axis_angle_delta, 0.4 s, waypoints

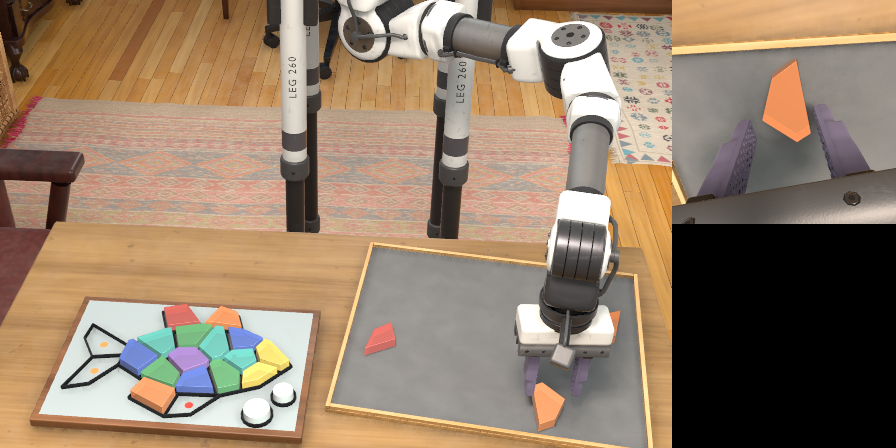R 813 248 51, -1 1 -100, 3 -100 -1, 48. Base. Camera 1680 18 946, -80 -5 -60, -6 100 0

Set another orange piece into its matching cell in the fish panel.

position: 0.0 0.0 -2.3; rotation: -0.18 -0.97 0.17 0.6
